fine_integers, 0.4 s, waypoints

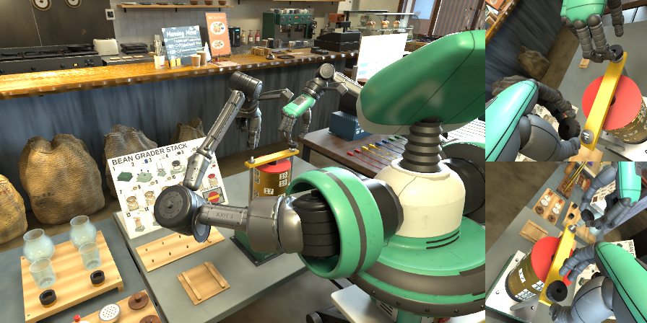R 498 -9 390, 0 1 -100, -11 99 1, 40, tips 15 20 125, 24 74 125, 6 74 125, -10 40 66, -21 39 60. L 471 157 409, 0 0 -100, -88 48 0, 24, tips 15 -26 124, 24 -65 126, 6 -66 125, -11 -43 56, -22 -42 51. Base. Camera -316 529 790, 82 -35 -45, -39 -92 1
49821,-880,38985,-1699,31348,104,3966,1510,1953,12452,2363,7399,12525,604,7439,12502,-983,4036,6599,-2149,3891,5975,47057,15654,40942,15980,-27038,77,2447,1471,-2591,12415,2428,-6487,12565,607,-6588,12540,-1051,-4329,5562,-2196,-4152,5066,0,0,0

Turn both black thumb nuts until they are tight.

50127,-454,36609,-1707,31357,92,3724,1510,2053,12452,2365,7231,12526,604,7272,12503,-1066,4039,6613,-2120,3893,6006,46936,15704,38300,16041,-27143,35,946,1590,-4036,12050,2295,-5671,12344,558,-5905,12235,-1028,-4276,5564,-2136,-4105,5153,-2,7,-4
